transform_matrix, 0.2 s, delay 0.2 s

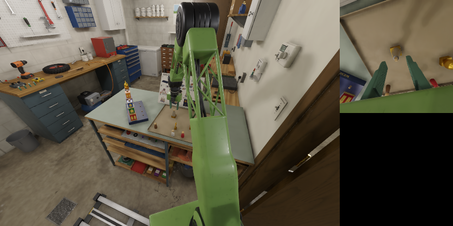R 818 -67 95, 0 0 -100, -57 -82 0, 48. Base. Head -14 38. Camera 23 173 691, 77 -20 -61, -25 -97 0
matrix: 0.824 -0.566 -0.002 0.818 -0.566 -0.824 0.000 -0.067 -0.002 0.002 -1.000 0.095; gripper: 0.048
base: 0.000 0.000 0.000
head: -0.250 0.661

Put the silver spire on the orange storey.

matrix: 0.824 -0.566 -0.003 0.818 -0.566 -0.824 0.000 -0.067 -0.002 0.002 -1.000 0.057
head: -0.252 0.660
